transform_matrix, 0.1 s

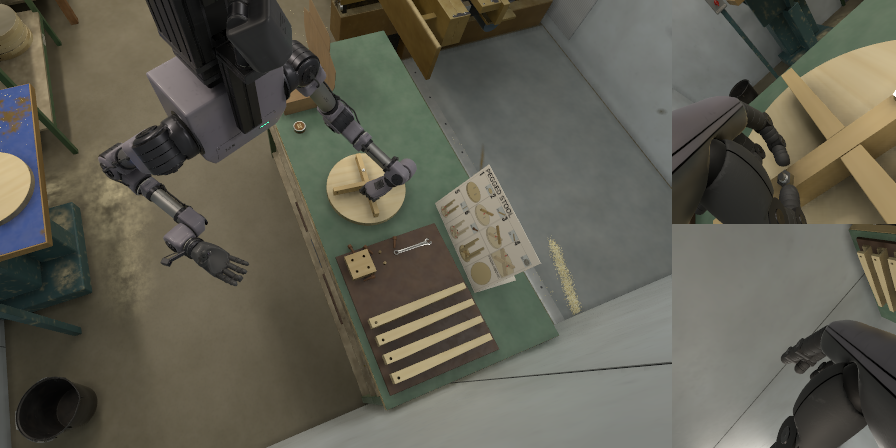R 310 -284 1374, 53 17 83, 81 18 -56, 96, tips 15 -12 123, 26 105 124, 5 106 125, -16 106 122, -40 102 103. L 295 389 926, 0 1 -100, 49 87 1, 10, tips 18 -30 109, 22 -64 111, 5 -45 63, -12 -43 56, -28 -41 50. Base. Camera 717 -311 2409, -26 31 -92, 67 74 5
right matrix: 0.247 0.808 0.535 0.310 -0.968 0.182 0.173 -0.284 0.042 -0.560 0.827 1.374; gripper: 0.096; thumb: 0.015 -0.012 0.123; index: 0.026 0.105 0.124; middle: 0.005 0.106 0.125; ring: -0.016 0.106 0.122; little: -0.040 0.102 0.103
left matrix: -0.874 0.486 -0.001 0.295 0.486 0.874 0.008 0.389 0.005 0.007 -1.000 0.926; gripper: 0.010; thumb: 0.018 -0.030 0.109; index: 0.022 -0.064 0.111; middle: 0.005 -0.045 0.063; ring: -0.012 -0.043 0.056; little: -0.028 -0.041 0.050
base: 0.000 0.000 0.000

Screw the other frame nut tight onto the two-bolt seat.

right matrix: 0.246 0.808 0.535 0.310 -0.968 0.181 0.172 -0.285 0.042 -0.560 0.827 1.374
left matrix: -0.981 0.192 -0.002 0.296 0.192 0.981 -0.001 0.390 0.001 -0.001 -1.000 0.925; gripper: 0.009; thumb: 0.016 -0.030 0.109; index: 0.022 -0.064 0.109; middle: 0.005 -0.043 0.070; ring: -0.012 -0.042 0.061; little: -0.028 -0.040 0.054
